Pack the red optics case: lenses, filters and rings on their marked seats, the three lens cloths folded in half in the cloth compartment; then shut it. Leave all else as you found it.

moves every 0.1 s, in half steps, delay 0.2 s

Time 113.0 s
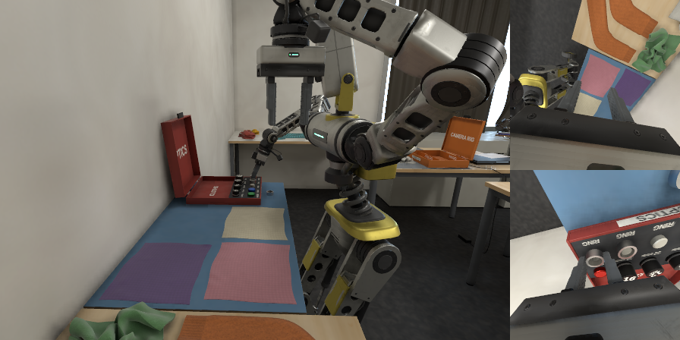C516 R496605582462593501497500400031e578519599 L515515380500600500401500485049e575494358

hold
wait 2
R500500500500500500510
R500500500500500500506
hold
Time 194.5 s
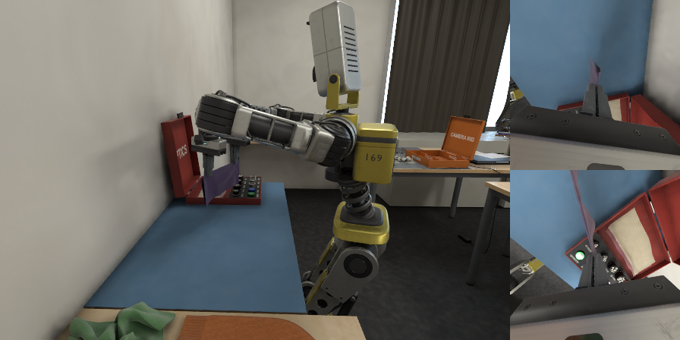C516 R478571521492600504410491542002e526530575 L459571480492600504410492543002e479513408

R468502551501490506500 L486500546503490507500
R465502557503488507500 L485502552503486509500
R463502560503488507500 L484502554503486509500
R463500560503488509500 L482502554503488507500
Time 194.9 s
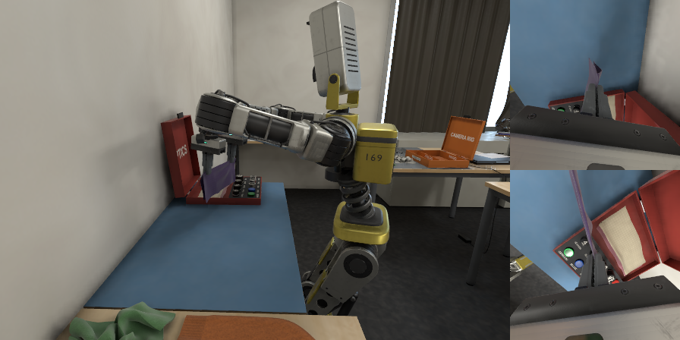C516 R473572529488599504408488536002e529531578 L457572488489599504408488537002e478513415

R463502560503486509500 L482502554503488507500
R463502560503486509500 L482502554503488509500e498496555
R465504559503488507500 L482502556503488509500e502494557
R465506559503488509500 L480504555503488509500
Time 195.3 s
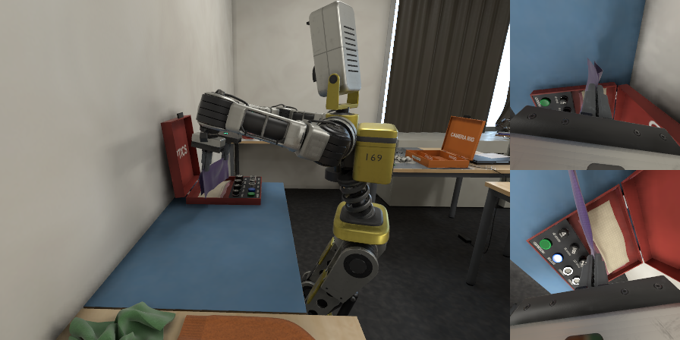C516 R465572542483598505405482527002e532531582 L453572499483599505405483527002e476513426

R463506558501488508500 L480506555503488509500
R461506558501490508500 L480508555503488509500
R461508558503490509500 L480508555501488508500
R463510558503488509500 L480508555501488508500
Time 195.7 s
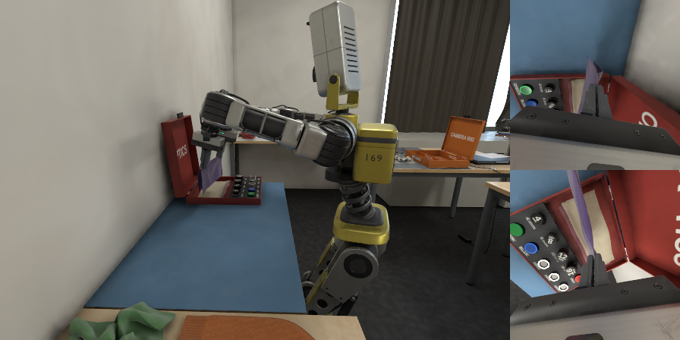C516 R458573555477597504404477518002e534532584 L449573511477597504404477518002e477513438

R463508558501488508500 L480508555502490511500
R463508556500490510500 L480510555502490511500
R467508551501490508500 L483510550501490508500
R471508546503492507500 L484506542501492506500
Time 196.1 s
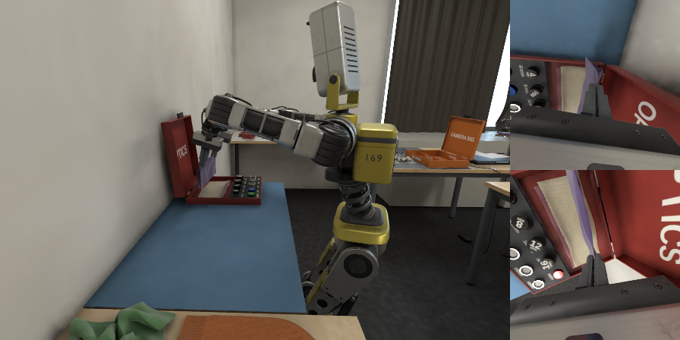C516 R450575568471596503405471510002e534534585 L445575523471596503405471510002e479516452

R478504531501494504500 L488504530501494504500
R487502518501496504500 L493502519
R495500507
L500500502502500502500
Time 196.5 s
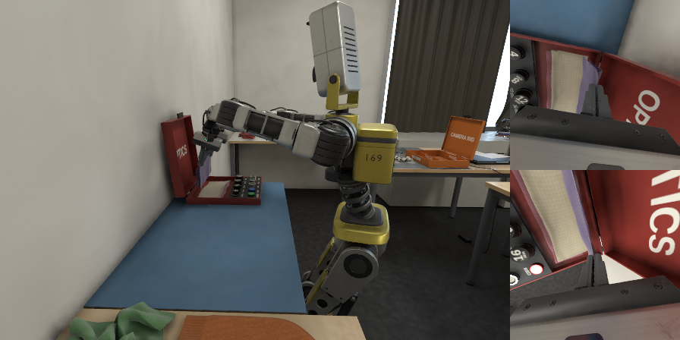C516 R444576577467594501406467504002e533535583 L442576532467594501406467504002e483519463

R500500500
hold
L500500500
hold
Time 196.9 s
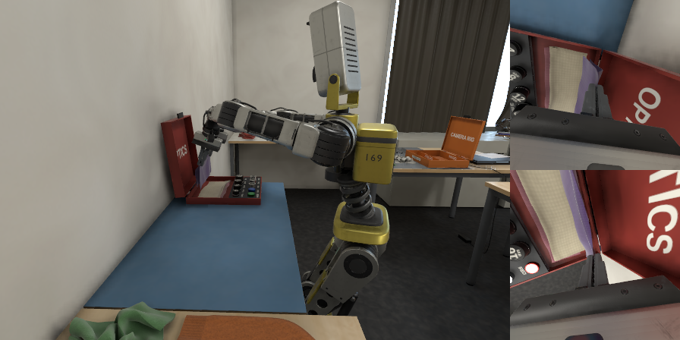C516 R443576578466594501406466503002e533535584 L441576533466594502406465503002e483520464

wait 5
R496500499 L496502499
R492502501 L492502501
R486504501 L486504501
R479506502 L480506500
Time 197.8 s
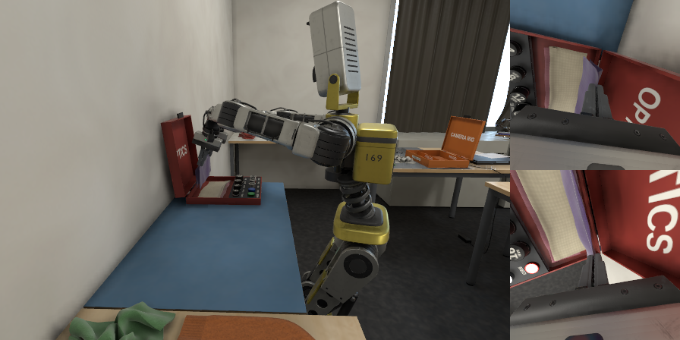C516 R443577578466594501406466503002e533535583 L441577533466594502406465503002e483520464

R476510500 L476510500
R476514500 L476514500
R484522501 L484522501e504510513
R492528501 L492528501
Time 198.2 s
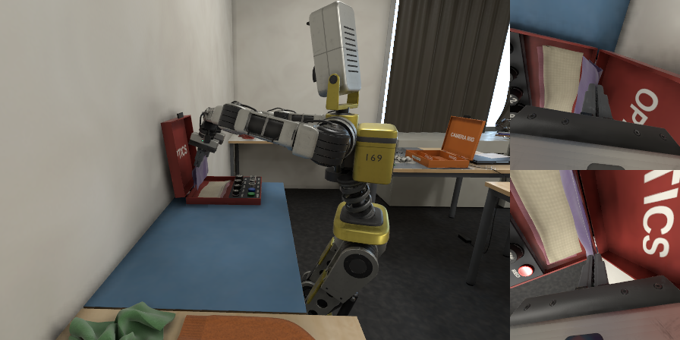C516 R439578578466594501406466503002e529535579 L437578533466594502406466503002e484522466

R500530500 L500528500
R508530499 L506528499
R514526500 L514526500
R520524502 L520524500
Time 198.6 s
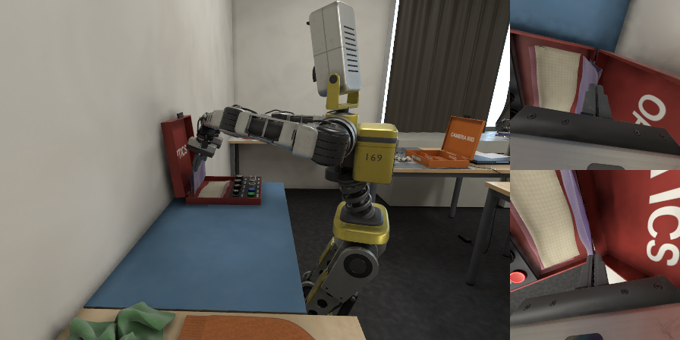C516 R437583578466594501406466503002e527537576 L435583533466594502406465503002e484524467

R525524498 L523524498
R525522498 L525524498
R524524500 L524524500
R522524500 L522524500
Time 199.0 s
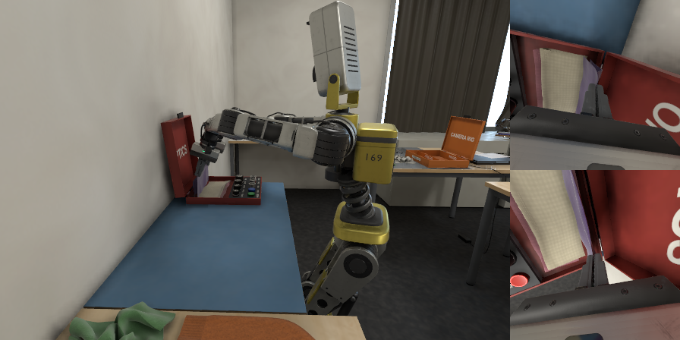C516 R441589578465594501406465503002e531540581 L439589533465594502406465503002e483526465

R522524500 L522524500
R523524498 L523524498
R525524498 L525524498
R522524500 L524524500
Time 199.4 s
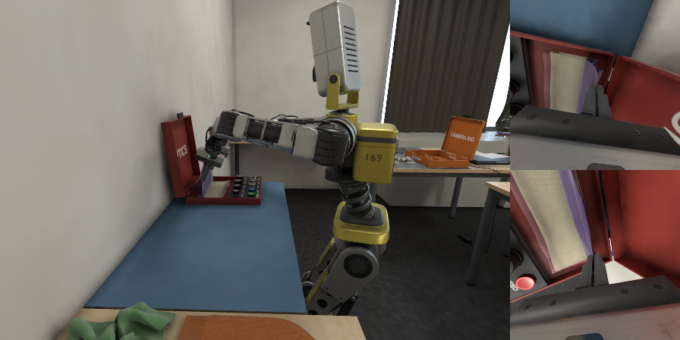C516 R445594578465594501406465503002e536543586 L444594533465594502406465503002e482527464

R522524500 L522524500e501500504
R522524500 L522524500
R524524500 L524522500
R524524500 L525522498
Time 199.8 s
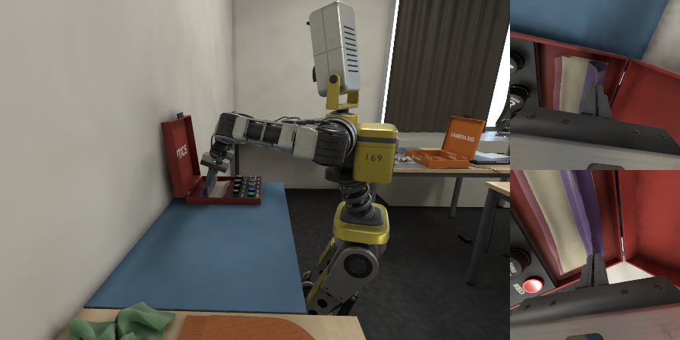C516 R450599578466594502406465503002e540546589 L449599533465594502406465503002e482528464

R523524498 L523522498
R523522498 L522524500
R522522500 L520522500
R518518501 L518518499
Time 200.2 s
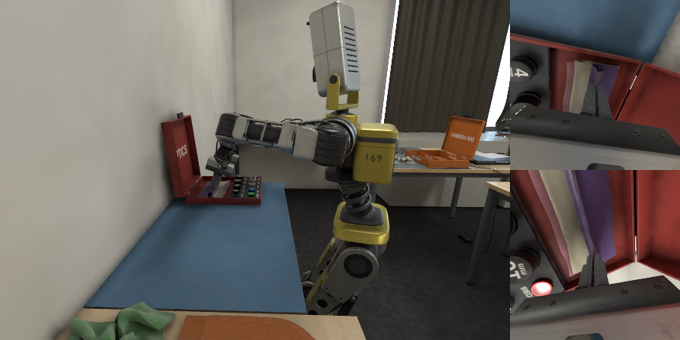C516 R455604578465594502406465503002e545548592 L454604533465594502406465503002e482529464

R512512500 L512512500
R508508499 L508508499
L504504501
hold
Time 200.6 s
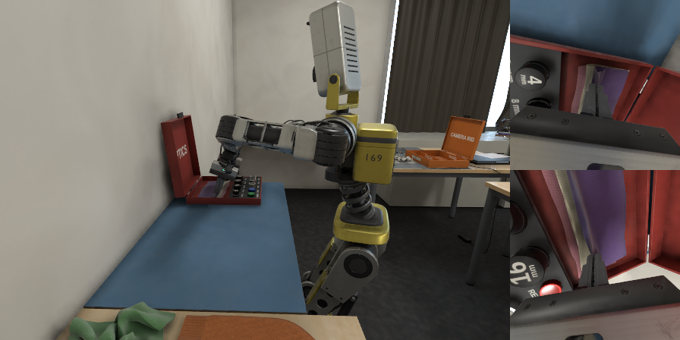C516 R459608578465594501406465503002e548549594 L458608533465594502406465503002e482531464

L500500500
hold
R500500500500500500520 L500500500498500500520
hold
hold
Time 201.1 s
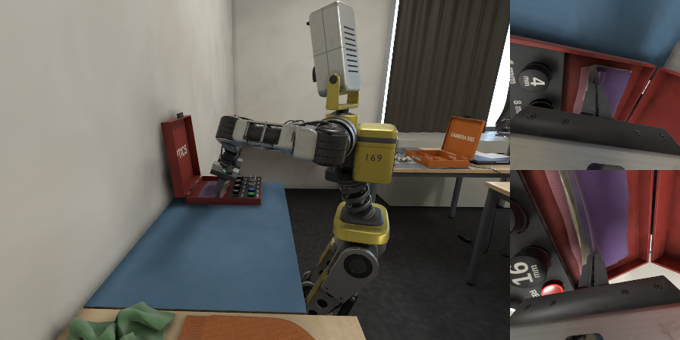C516 R460608578466594501406466503002e548550594 L458608533466594502406466503002e482531464

hold
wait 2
R504494501 L502494500
R506488499 L506488499
R510478500500500498500 L512478500500500498500
